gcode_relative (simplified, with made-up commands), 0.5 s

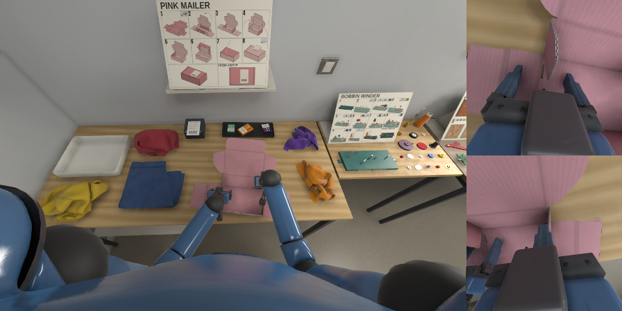R 491 -99 92, 36 3 -93, 5 -100 -1, 0. L 459 101 21, 58 -1 -81, -1 -100 0, 86. Base. Camera 93 5 919, 56 5 -83, 9 -100 0

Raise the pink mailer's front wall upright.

T1 G91 G1 X27.2 Y-3.5 Z37.2 A-0.1 B0.8 C-1.5 S1.2
T2 G91 G1 X0.0 Y0.0 Z0.0 A0.0 B0.0 C0.0 S86.5
